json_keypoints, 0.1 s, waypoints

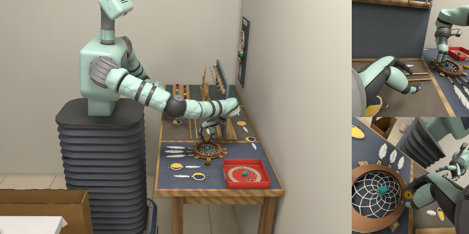R 485 -128 36, 0 0 -100, -91 42 0, 19, tips 13 24 104, 20 54 105, 5 55 105. L 367 15 79, 18 -72 -67, -97 -25 0, 20, tips 13 -17 105, 13 -62 105, 5 -36 62. Base. Camera 345 -1509 798, 0 91 -42, 100 0 0
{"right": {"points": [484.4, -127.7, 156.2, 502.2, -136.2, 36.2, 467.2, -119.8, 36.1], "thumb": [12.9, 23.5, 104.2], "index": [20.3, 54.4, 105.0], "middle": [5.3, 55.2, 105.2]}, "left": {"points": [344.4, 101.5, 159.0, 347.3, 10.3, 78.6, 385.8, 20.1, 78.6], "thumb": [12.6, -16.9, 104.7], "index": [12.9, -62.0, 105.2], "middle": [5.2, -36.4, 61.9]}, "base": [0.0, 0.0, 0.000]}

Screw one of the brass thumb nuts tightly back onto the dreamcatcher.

{"right": {"points": [484.4, -127.5, 156.4, 494.3, -134.3, 36.4, 474.6, -121.2, 36.4], "thumb": [14.0, 38.3, 99.7], "index": [19.0, 47.7, 103.1], "middle": [5.3, 48.5, 102.5]}, "left": {"points": [344.5, 101.5, 159.1, 346.9, 10.2, 78.6, 386.3, 20.3, 78.6], "thumb": [12.7, -16.7, 104.7], "index": [12.5, -62.2, 105.1]}, "base": [0.3, -0.5, 0.000]}
